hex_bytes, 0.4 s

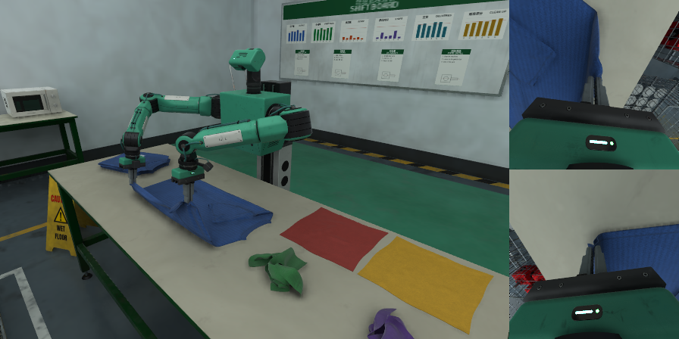R -599 591 1313, -10 99 -11, 65 15 74, 4. L -240 499 952, -6 100 -7, -66 -9 -75, 3. Base. Camera 1459, 0 37 93, 100 0 0

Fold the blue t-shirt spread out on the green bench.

8018E078B919803800FFF80B5DB6CA76C8027FFFE1800800800
